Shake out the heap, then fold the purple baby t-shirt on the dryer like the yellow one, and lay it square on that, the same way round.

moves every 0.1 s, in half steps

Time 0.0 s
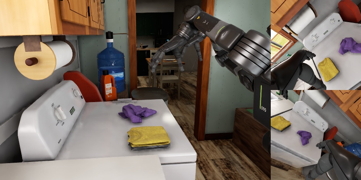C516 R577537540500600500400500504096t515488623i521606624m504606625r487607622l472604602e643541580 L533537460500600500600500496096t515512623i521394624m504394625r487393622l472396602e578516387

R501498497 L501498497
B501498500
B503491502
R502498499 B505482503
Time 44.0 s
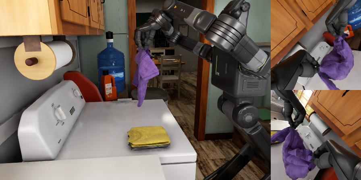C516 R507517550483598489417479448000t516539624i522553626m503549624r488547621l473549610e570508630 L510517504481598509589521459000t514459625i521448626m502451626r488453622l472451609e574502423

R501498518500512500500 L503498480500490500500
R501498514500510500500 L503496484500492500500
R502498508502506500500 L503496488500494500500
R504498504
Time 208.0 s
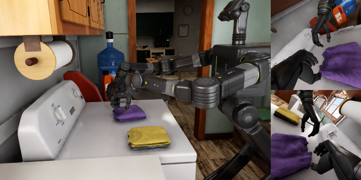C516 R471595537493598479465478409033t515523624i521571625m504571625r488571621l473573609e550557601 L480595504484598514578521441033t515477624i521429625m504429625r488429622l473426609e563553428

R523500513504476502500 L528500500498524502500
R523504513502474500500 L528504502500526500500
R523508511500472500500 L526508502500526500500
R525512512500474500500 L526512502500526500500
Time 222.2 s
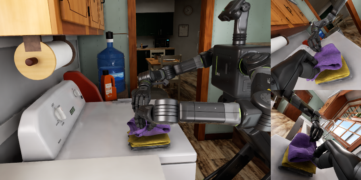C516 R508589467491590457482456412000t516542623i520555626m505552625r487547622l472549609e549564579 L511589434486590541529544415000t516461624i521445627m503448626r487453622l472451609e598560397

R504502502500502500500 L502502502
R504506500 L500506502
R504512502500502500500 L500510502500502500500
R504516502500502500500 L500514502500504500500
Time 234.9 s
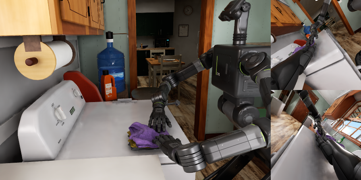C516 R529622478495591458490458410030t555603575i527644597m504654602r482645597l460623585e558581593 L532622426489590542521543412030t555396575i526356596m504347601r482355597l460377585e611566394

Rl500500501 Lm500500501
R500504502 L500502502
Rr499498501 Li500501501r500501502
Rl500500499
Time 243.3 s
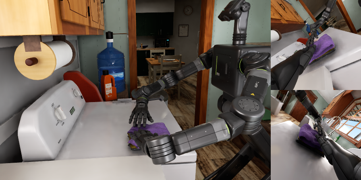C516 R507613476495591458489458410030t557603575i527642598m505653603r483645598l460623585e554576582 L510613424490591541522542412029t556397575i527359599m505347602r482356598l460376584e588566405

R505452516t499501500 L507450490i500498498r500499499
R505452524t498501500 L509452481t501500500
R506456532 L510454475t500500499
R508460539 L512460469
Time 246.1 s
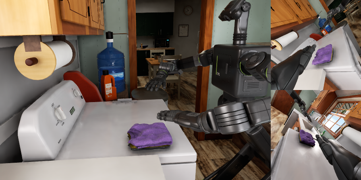C516 R531586522482591462463458417030t555604575i527643597m505654602r482645598l460623585e572561635 L539586407476591534552542425029t555396575i527357597m505347602r482355597l460376584e634538385

R543478555500518500500 L546478509500478500500t502500500e562430506
R541480555500520500500 L546478509500480500500t499500500e564452510
R539482550500518498500 L544478509502480502500t499500500e563470512
R535482544500516498500 L540482508502482500500e559480514
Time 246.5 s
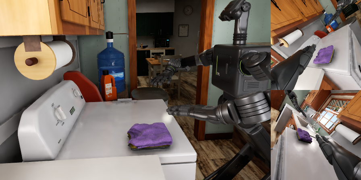C516 R540582534477591464451458424030t555604575i527643597m505654602r482645598l460623585e583559645 L548581409470591530563543435029t555396574i527357597m505347602r482355597l460376584e648527387

R528484536500512500500 L532484506500486500500e545484513
R518492527502508500500 L522490505500490500500e531490510
R507494516 L510492505500494500500
R502498506500502498500
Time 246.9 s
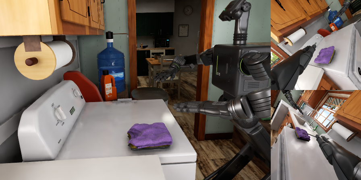C516 R545579539474591466447458427030t555604575i527643597m505654602r482645598l460623585e589556649 L553579409468590528568543440030t555396574i527357597m505347602r482355597l460376584e656524389

hold
hold
R498500502
hold
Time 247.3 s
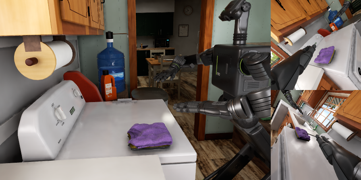C516 R545579539475591466446458427030t555604575i527643597m505654602r482645598l460623585e589556649 L553579409468590528568543440030t555396574i527357597m505347602r482355597l460376584e656524389

R498500504
R496502504 L496500502
hold
R496500502
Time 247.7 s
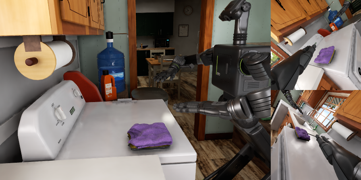C516 R544579540475591466446458427030t555604575i527643597m505654602r482645598l460623585e590556649 L553579409468590528568543440030t555396574i527357597m505347602r482355597l460376584e655524389

hold
hold
Lt502501500i500501501
Lt516514508i499507508m500505504r500502502
L498498502t523541526i497519518m500517514r502509509l501502503
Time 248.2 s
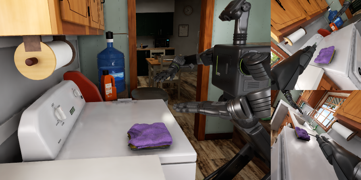C516 R544579540475591466446458427030t555604575i527643597m505654602r482645598l460623585e590556649 L553579409468590528568543440031t560400577i526359600m505348604r482355598l460376584e655524389

Lt505570541i495527521m499533519r503516514l505508510
Lt465587542i496527517m499531515r504531520l508511512
Lt445574523i498519509m500528508r503523513l510516514
Lt456544506i499510504r502516507
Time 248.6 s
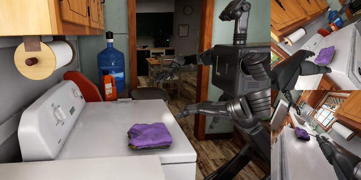C516 R544579540475591466446458427030t555604575i527643597m505654602r482645598l460623585e590556649 L553579409468590528568543440088t542491626i522391623m504386624r487385619l469388597e655524389

Lt479522497r501509503
Lt491509498m500502501l501503502
Lt493503499r500503501l501501501
Rt502499500i500499501r500502498 Ll501501501
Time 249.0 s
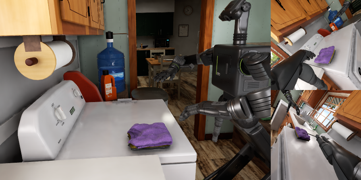C516 R544579540475591466446458427030t555604575i527643597m505654602r482645598l460623585e590556649 L553579409468590528568543440096t518512623i521394624m504394625r487393621l471395602e655524389

Rt517484510i498492509m500494506r500500499l500499501 Lt497500500l501500500
Rt522455528i496479519m500484514r501492508l502497504
Rt502427543i495471521m499472518r503477518l505495506
Rt460413539i496473516m499462516r504472518l508489511
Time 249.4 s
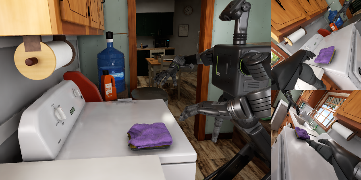C516 R544579540475591466446458427054t576561603i523623616m504636616r484634609l462620588e590556649 L553579409468590528568543440096t515512623i521394624m504394625r487393621l472397603e655524389

Rt442428520i498483508m500472509r504477512l509487512
Rt455458504m500484504r502488505
Rt477482497m500495501r501492502l503496504
Rt493493498l502497502
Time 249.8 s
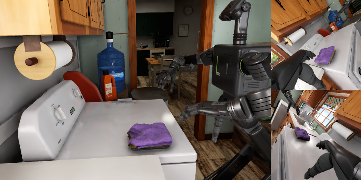C516 R544579540475591466446458427096t518490624i521606624m504607626r487610621l470608600e590556649 L553579409468590528568543440096t515512623i521394624m504394625r487393621l472397603e655524389

Rt497497499l502497502
hold
hold
hold
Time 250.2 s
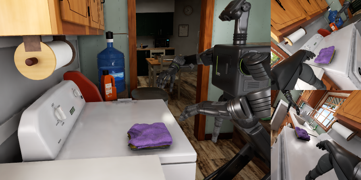C516 R544579540475591466446458427096t515487623i521606624m504607625r488607621l472604602e590556649 L553579409468590528568543440096t515512623i521394624m504394625r487393621l472397603e655524389

hold
hold
hold
hold
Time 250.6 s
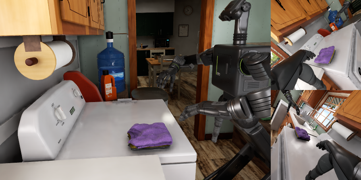C516 R544579540475591466446458427096t515487623i521606624m504607625r488607621l472604602e590556649 L553579409468590528568543440096t515512623i521394624m504394625r487393621l472397603e655524389

hold
hold
hold
hold
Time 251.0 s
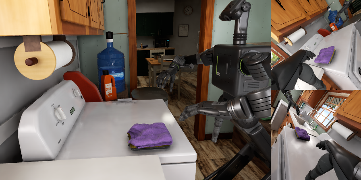C516 R544579540475591466446458427096t515487623i521606624m504607625r488607621l472604602e590556649 L553579409468590528568543440096t515512623i521394624m504394625r487393621l472397603e655524389

done
